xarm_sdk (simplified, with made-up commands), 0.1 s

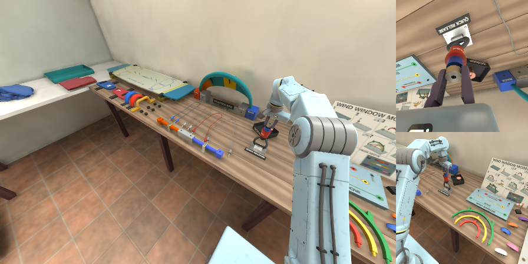R 647 267 1015, 0 0 -100, 14 99 0, 27. Base. Camera 6 235 1460, 58 44 -69, 60 -80 0
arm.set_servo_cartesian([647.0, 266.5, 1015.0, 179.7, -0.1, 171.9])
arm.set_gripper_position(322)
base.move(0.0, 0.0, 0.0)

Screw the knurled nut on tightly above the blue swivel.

arm.set_servo_cartesian([650.8, 263.2, 1015.0, 180.1, -0.3, 144.9])
arm.set_gripper_position(0)
